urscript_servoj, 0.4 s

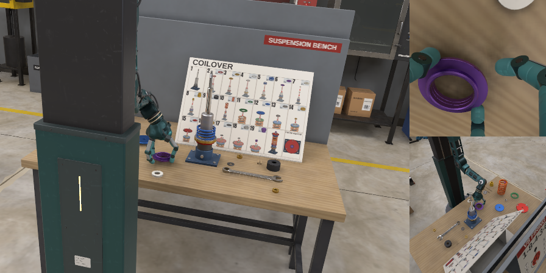R joints -7 1 75 -41 -79 -82, 378 -35 23, 0 0 -100, -14 99 0, 77, tips 0 -55 152, 27 16 150, -47 27 152. Torso joints 773. Base. Camera -967 -430 692, 92 15 -37, 19 -98 9
servoj([-0.1211, 0.0249, 1.3153, -0.7122, -1.3854, -1.4346])
rq_move(122)
set_thumb([0.000, -0.055, 0.152])
set_index([0.027, 0.016, 0.150])
set_middle([-0.047, 0.027, 0.152])
set_torso([0.773])
set_base([0.000, 0.000, 0.0000])

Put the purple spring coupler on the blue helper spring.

servoj([-0.0786, 0.0407, 1.5734, -0.6799, -1.5306, -1.6432])
rq_move(148)
set_thumb([0.000, -0.041, 0.151])
set_index([0.026, 0.016, 0.150])
set_middle([-0.030, 0.017, 0.151])
set_base([0.000, 0.000, 0.0001])
